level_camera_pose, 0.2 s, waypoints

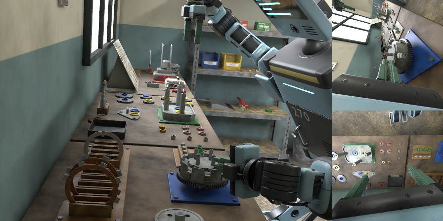R 101 72 1440, 0 100 0, 27 0 -96, 110. L 158 332 870, -42 21 88, 9 98 -19, 6. Base. Camera 434, 2 24 97, 100 -8 0
R525518610500600500527500404110 L539583468458521588509598481006 B500500500

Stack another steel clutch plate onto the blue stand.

L539573465458524587508597478024
